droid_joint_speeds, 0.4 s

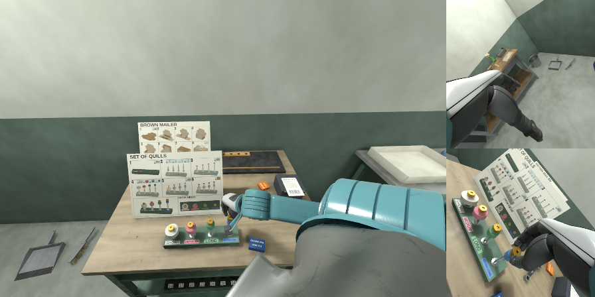R joints -23 47 -7 136 6 -75 58, 307 -329 977, -1 -1 -100, 95 -32 0, 21, tips 15 29 124, 24 66 125, 6 64 125. L joints 38 120 -38 135 72 -56 71, 329 461 1231, 1 0 -100, -87 -50 -1, 96, tips 15 12 123, 21 -106 124, 4 -106 125. Torso joints 468. Base. Head -46 36. Camera 86 -63 1541, 56 -58 -59, -72 -70 0

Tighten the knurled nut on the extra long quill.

[-0.28, 1.26, -0.03, -0.37, 1.18, 1.71, -1.11, 0.76, 0.000, -0.003, 0.000, 0.000, 0.000, 0.000, 0.000, 0.000, 0.000, 0.00, 0.00, -0.01, 0.00, -0.01, 0.01, 0.01, 0.00, 0.000, 0.000, 0.000, 0.000, 0.000, 0.000, 0.000, 0.000, 0.000, 0.002, 0.000, 0.000, 0.000, 0.00, 0.00]
